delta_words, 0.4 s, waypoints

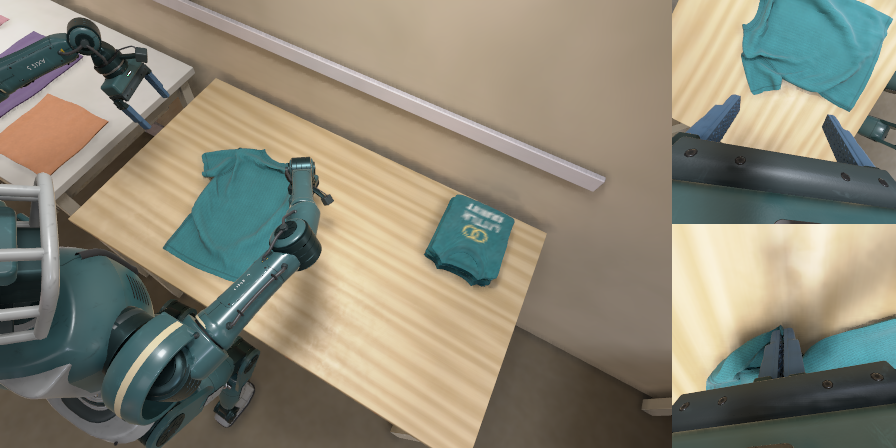R -61 1023 588, 1 100 1, -38 1 -93, 3. L -446 744 717, 37 92 -8, -21 0 -98, 102. Base. Camera 1844, 3 89 46, 100 -3 0

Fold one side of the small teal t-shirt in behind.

R right 22 up 14 near 1 tipaway 2 ccw 11 tipright 2 close 2 L right 36 down 10 near 49 tipnear 1 ccw 2 tipright 2 close 22
